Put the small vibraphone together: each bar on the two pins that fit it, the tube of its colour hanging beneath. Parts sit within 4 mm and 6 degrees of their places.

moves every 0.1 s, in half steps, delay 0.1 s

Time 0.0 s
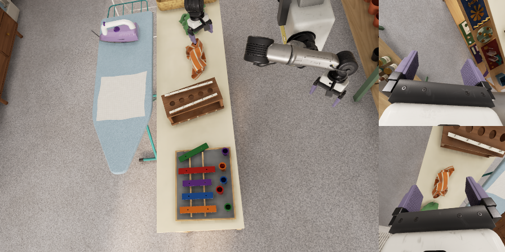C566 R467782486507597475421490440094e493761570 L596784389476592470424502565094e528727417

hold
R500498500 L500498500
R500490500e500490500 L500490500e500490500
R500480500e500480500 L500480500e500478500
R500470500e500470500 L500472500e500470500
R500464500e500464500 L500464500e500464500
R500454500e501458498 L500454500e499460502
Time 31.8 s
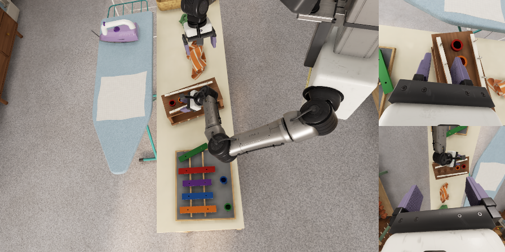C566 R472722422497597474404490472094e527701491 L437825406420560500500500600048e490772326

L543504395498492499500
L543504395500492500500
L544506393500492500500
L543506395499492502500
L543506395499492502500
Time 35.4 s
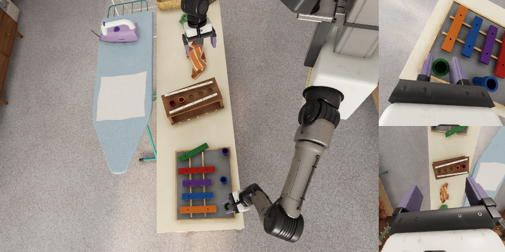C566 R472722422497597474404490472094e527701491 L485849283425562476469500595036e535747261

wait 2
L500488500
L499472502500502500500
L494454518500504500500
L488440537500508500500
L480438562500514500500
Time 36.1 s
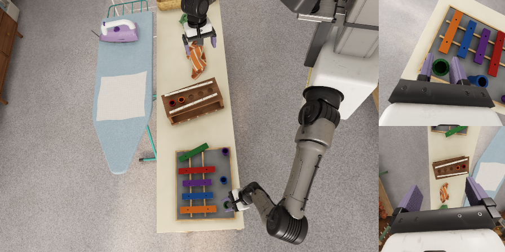C566 R472722422497597474404490472094e527701491 L484839287424562478472500596036e538741259

L474444584502520501500
L471452597502522501500
L469460600500522500500
L468464602499522502500
L467468604499522502500
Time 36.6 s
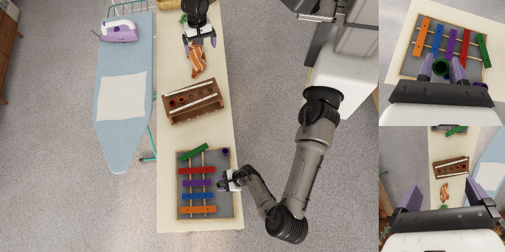C566 R472722422497597474404490472094e527701491 L476827312421561493492500600036e535742260

L469472605500522500500e459526522
L469474605502524501500
L469474605502524501500
L472476604500524500500
L469476605500524500500
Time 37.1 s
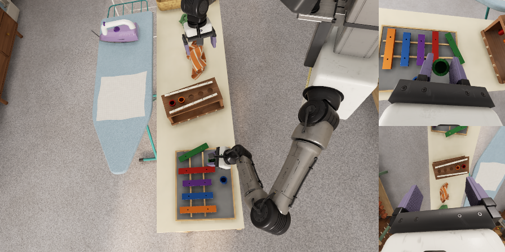C566 R472722422497597474404490472094e527701491 L467819341422561511514500599036e523750268

L469478605500522500500
L471480606500522500500
L471480606500524500500e441514554
L469480605500524500500
L468478606502524501500
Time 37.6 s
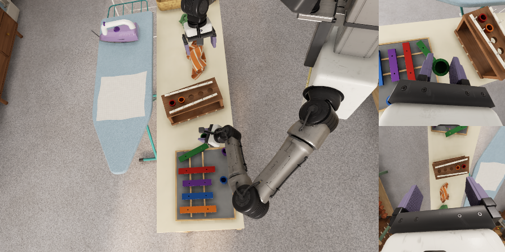C566 R472722422497597474404490472094e527701491 L459814370426561528535500594036e507756282

L471480606503524499500
L472480604500522500500
L472480604500522500500
L471480606500524500500
L471482606500524500500
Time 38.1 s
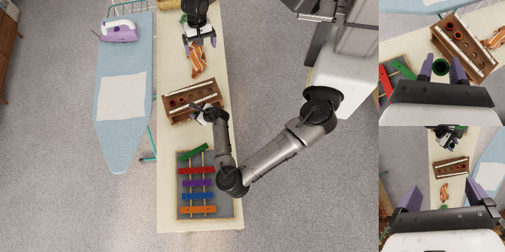C566 R472722422497597474404490472094e527701491 L451809399434561543555500584036e494758301

L471484606500524500500
L472490607500524500500
L474496603500522500500
L476508593500520500500
L479520576500518500500
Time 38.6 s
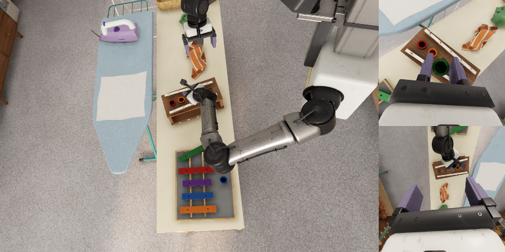C566 R472722422497597474404490472094e527701491 L443807427445561556571500570036e484756324

L487526546
L496524519502504501500
L501518503
hold
hold
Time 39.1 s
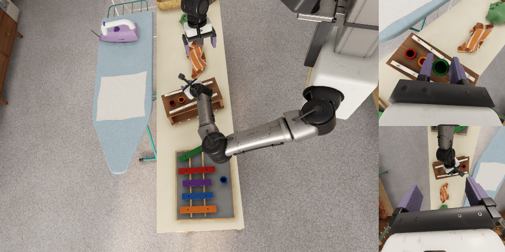C566 R472722422497597474404490472094e527701491 L442812434448561560575500566036e483758331

hold
L499512497498500499500
L499524497
L501536498
L501542498
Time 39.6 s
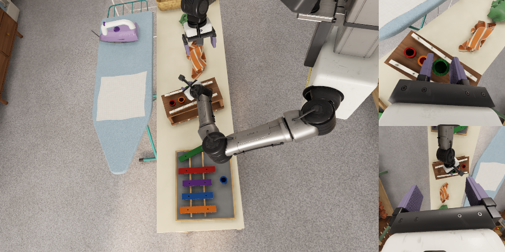C566 R472722422497597474404490472094e527701491 L441816434448562559575500566036e484761331

L501538498
L500530500
L500536500
L500546500
L500554500
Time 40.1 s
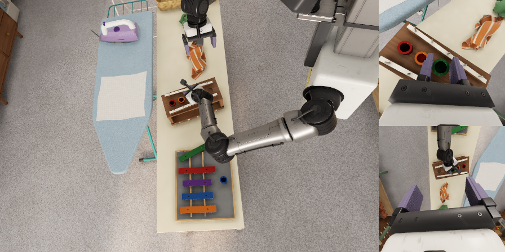C566 R472722422497597474404490472094e527701491 L442828433448562559575500566036e486768333

L500550500500500500510
L500536500500500500509
L501518498
L501506498
L498502499
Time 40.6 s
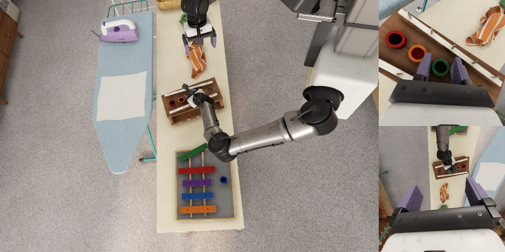C566 R472722422497597474404490472094e527701491 L442836433448561559575500566045e488773335

hold
hold
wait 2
L500488500
L501476498
L500466496498498499500
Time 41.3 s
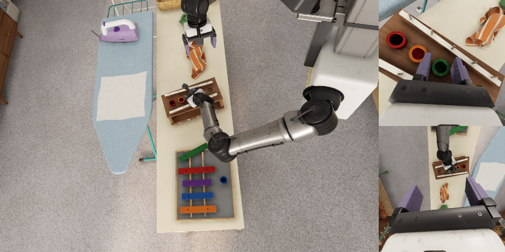C566 R472722422497597474404490472094e527701491 L442833433448561559575500566045e488771335

L504460489498496499500
L513464466500492500500
L522476439502486501511
L529490415500482500500
L533496404500480500500
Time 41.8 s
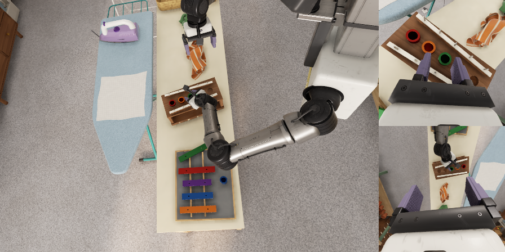C566 R472722422497597474404490472094e527701491 L446825421442562553568500573045e489768321

L535500400502478501500
L535504400502478501500
L535506400500478500500
L535506400500478500500
L536508398500478500500
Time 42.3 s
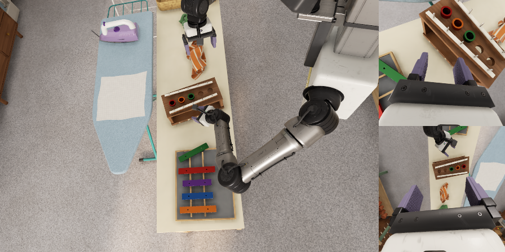C566 R472722422497597474404490472094e527701491 L456826393432561541551500586056e500769299

L536510398500476500500
L535510400500476500500
L535510400500478500500
L535510400500478500500
L536510398500478500500
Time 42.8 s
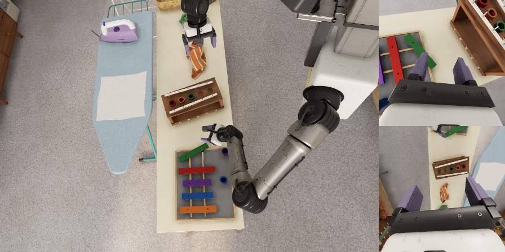C566 R472722422497597474404490472094e527701491 L466829365425561525532500595056e514766281

L536512398499478502500
L535512400499478502500
L535512400500478500500
L537514401500478500500
L537518401500478500500
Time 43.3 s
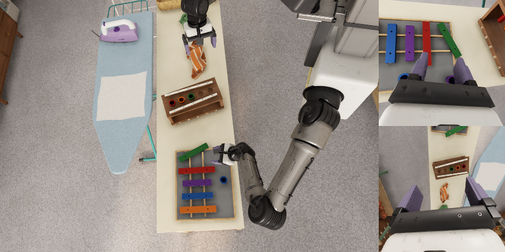C566 R472722422497597474404490472094e527701491 L476832338421561509511500599056e527757268

L536522403500478500500
L532528414500480500500
L527534430499484497500
L517532459499490497500
L506524482
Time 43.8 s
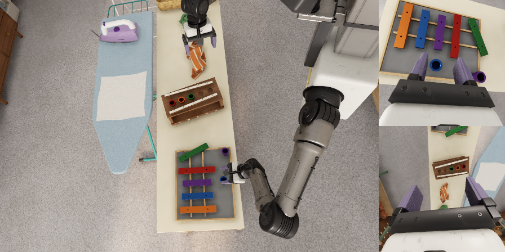C566 R472722422497597474404490472094e527701491 L483839317421562497495500600056e533752263

L500514496
hold
hold
hold
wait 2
L495510501
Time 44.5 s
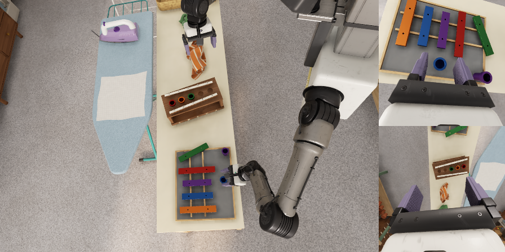C566 R472722422497597474404490472094e527701491 L484841316421562496495500600056e533753264

L490524501
L485538503
L485544503500500500470e483528518
L492534502
L497520501
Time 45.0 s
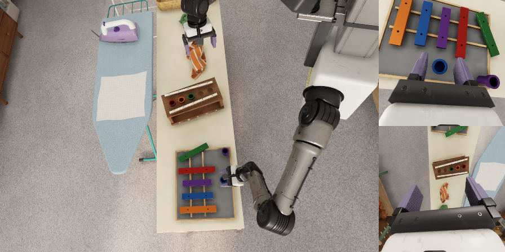C566 R472722422497597474404490472094e527701491 L480850317421561496495500600056e530760267

L501510498
hold
L500500500
hold
hold
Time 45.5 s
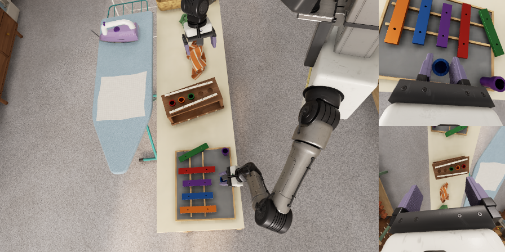C566 R472722422497597474404490472094e527701491 L480851317421562496495500600037e529761267

hold
L500488500
L499472502500502500500
L494454518500506500500
L490440541500510500500
L485438570500514500500
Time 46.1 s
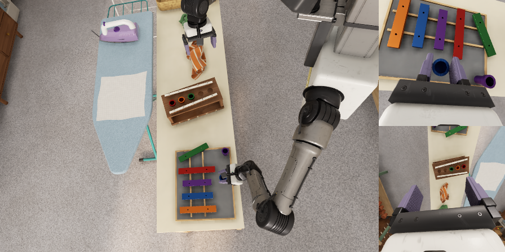C566 R472722422497597474404490472094e527701491 L479842321421562499499500600037e530756266

L478446589500520500500
L476454600500524500500
L476458604502524501500
L477464607502524501500
L477468607500526500500
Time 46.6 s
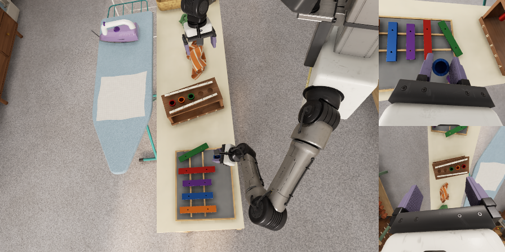C566 R472722422497597474404490472094e527701491 L473830348423562516520500598037e523760271

L477470607500526500500e450522545
L477470607500524500500e447520550
L477472607500524500500e448520553
L479474608500526500500e448516558
L479476608500526500500
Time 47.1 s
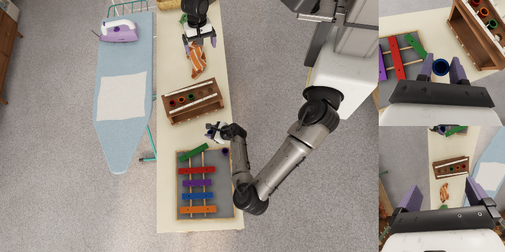C566 R472722422497597474404490472094e527701491 L467822377429562533543500590037e509766286

L479476608500526500500
L477476607501526498500
L479476608503526499500
L479476608502524501500
L479478608500524500500
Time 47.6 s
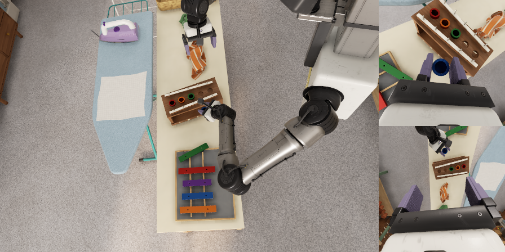C566 R472722422497597474404490472094e527701491 L461816407439562550563500578037e495767305

L479478608500526500500
L478480605500526500500
L481490596500522500500
L485500581500520500500
L490512552500514500500
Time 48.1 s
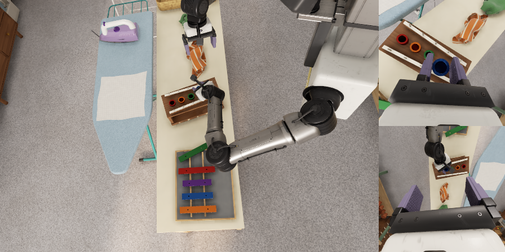C566 R472722422497597474404490472094e527701491 L456812435452562562579500562037e486763327

L496516523
L500512504
L501506498500500500500
hold
hold
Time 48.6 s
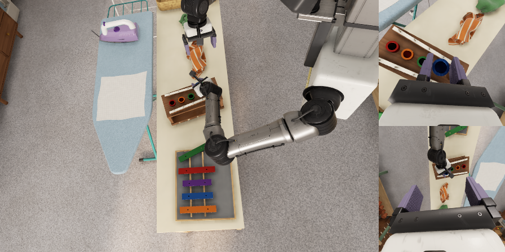C566 R472722422497597474404490472094e527701491 L455814438453562563580500559037e485764330

L500510500
L500524500
L500536500
L500542500
L498536499502500501500
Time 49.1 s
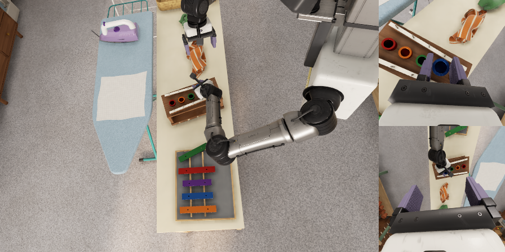C566 R472722422497597474404490472094e527701491 L455822438453562563580500560037e487768331

L500530500
L500530500
L502536501
L500542500
L501544498500500500510
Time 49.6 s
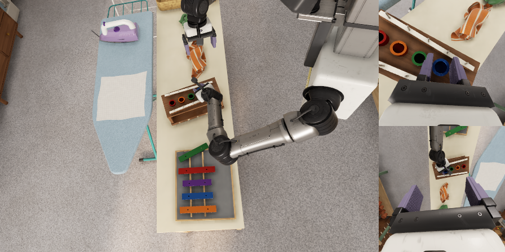C566 R472722422497597474404490472094e527701491 L455831438453561564580500560037e490775333

L501532498500500500508
L500518500
hold
hold
hold
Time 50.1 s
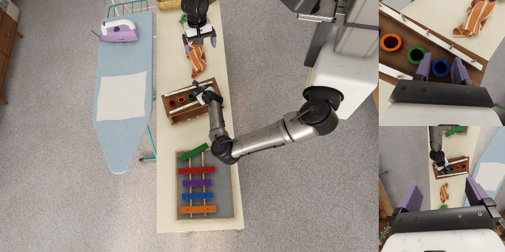C566 R472722422497597474404490472094e527701491 L455836438453561564580500559045e491777334

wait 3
L500490500
L501476498
L500462496
L504456486500496500500
L515466462500492500500
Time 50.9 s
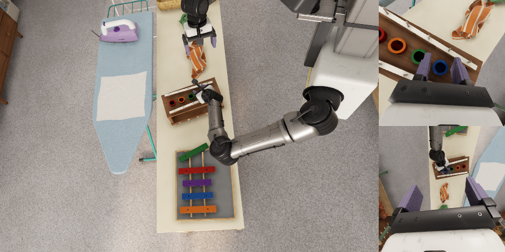C566 R472722422497597474404490472094e527701491 L456829436452561563580500560045e489773331

L524478435500486500511
L534492413500480500500
L538502404500478500500
L538506399500478500500
L538510399500478500500
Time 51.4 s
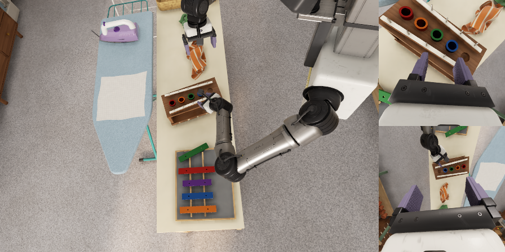C566 R472722422497597474404490472094e527701491 L464826413442561554568500573056e497775310

L538514399500478500500
L539516402500478500500
L539516402500478500500
L538514399499478502500
L538516399499478502500
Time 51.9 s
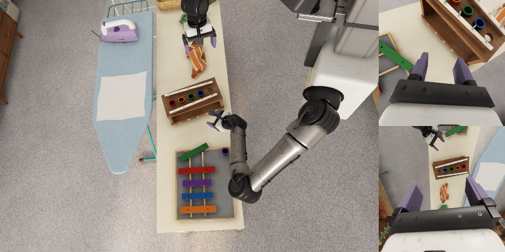C566 R472722422497597474404490472094e527701491 L475830386432561540551500586056e510775290

L539518402500478500500
L539522402500478500500
L537526406500480500500
L532536417500482500500
L525542434500486500500
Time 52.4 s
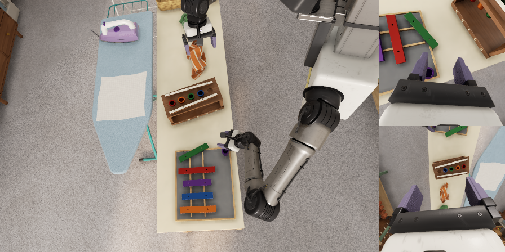C566 R472722422497597474404490472094e527701491 L485837360425561527534500594056e523770276

L515538462500492500500
L506528485500496500500
L501514498
L500504500
hold
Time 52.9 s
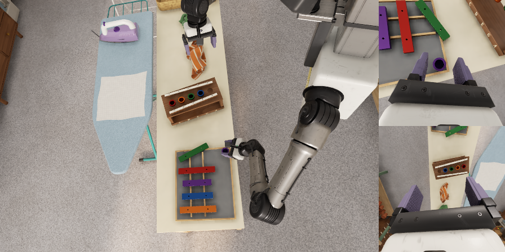C566 R472722422497597474404490472094e527701491 L487843355424561524530500595056e526771275

hold
L495510501
L491524504
L487536506
L487544506500500500470
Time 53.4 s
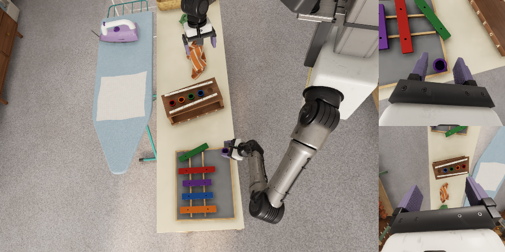C566 R472722422497597474404490472094e527701491 L485847355424561524530500596056e525774277

L491536504
L497520501
L499508497
hold
hold
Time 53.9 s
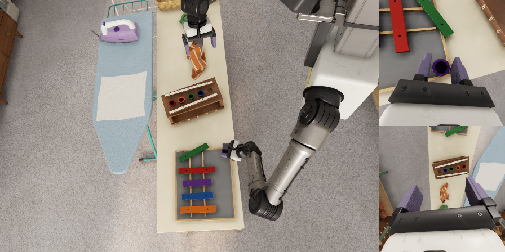C566 R472722422497597474404490472094e527701491 L484853356424561524530500595037e525777279

hold
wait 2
L500488500
L501474503
L498450508500502500500e489474491
L496432519499504502500
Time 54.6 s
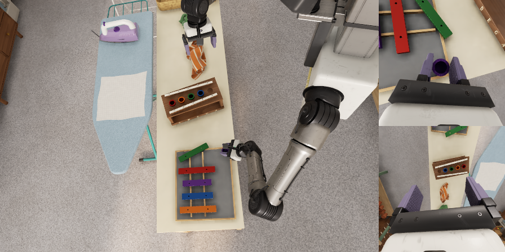C566 R472722422497597474404490472094e527701491 L484849356424561524530500595036e524774277

L490424541500508500500
L486424564500512500500
L484432583500518500500
L483444592500520500500
L483452597500520500500
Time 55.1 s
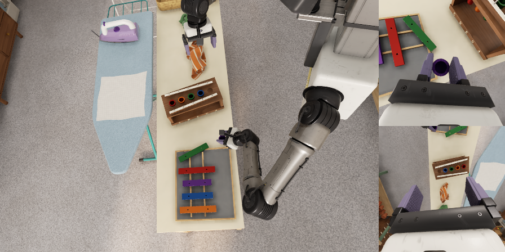C566 R472722422497597474404490472094e527701491 L481829372428561532541500591036e516772282

L482458598500520500500
L480466602502522501500
L481470605502522501500e447506571
L482472603500522500500
L482474603500522500500
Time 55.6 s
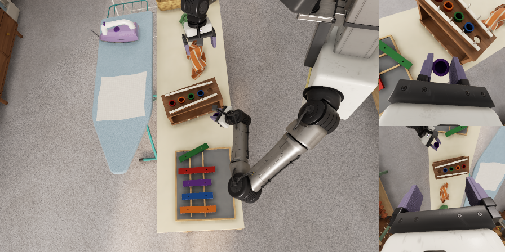C566 R472722422497597474404490472094e527701491 L476819400435560546558500581036e502775300

L482478603500522500500
L483478604500522500500
L482478606500522500500
L483482601500522500500
L484492590500520500500
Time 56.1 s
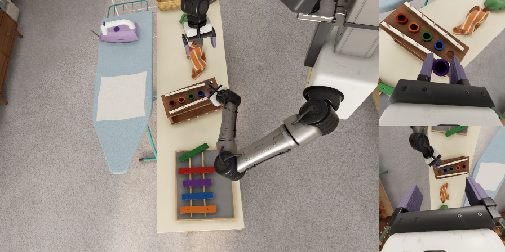C566 R472722422497597474404490472094e527701491 L471813428446561558574501568036e491773323

L487504574500516500500
L492514542501510498500
L497520517
L501516503
hold
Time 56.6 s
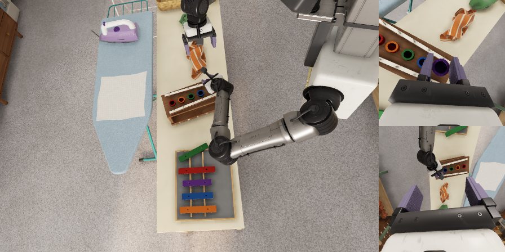C566 R472722422497597474404490472094e527701491 L469816442453561564580500560036e489774332

hold
hold
L499510497
L499522497
L499534497
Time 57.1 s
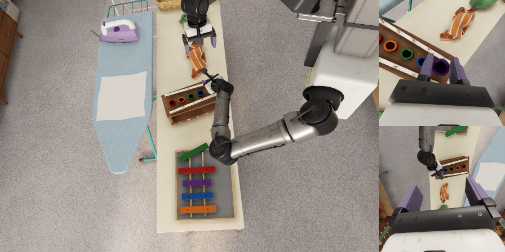C566 R472722422497597474404490472094e527701491 L468818442453561564580500560036e490775332

L501540498
L501536498
L500528500
L500528500
L500532500
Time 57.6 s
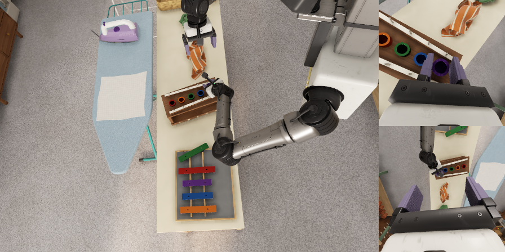C566 R472722422497597474404490472094e527701491 L468827442453561564580500560036e492780333

L500538500
L500538500499500502510
L500528500
L500516500
L500506500
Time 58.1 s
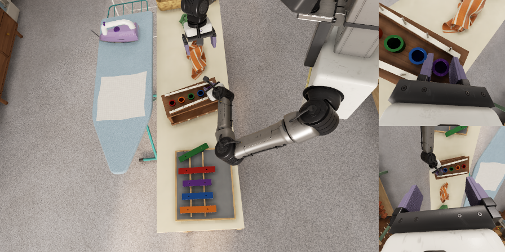C566 R472722422497597474404490472094e527701491 L468836442452561563580501560036e495784334

hold
hold
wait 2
L500488500
L499476497
L499460495
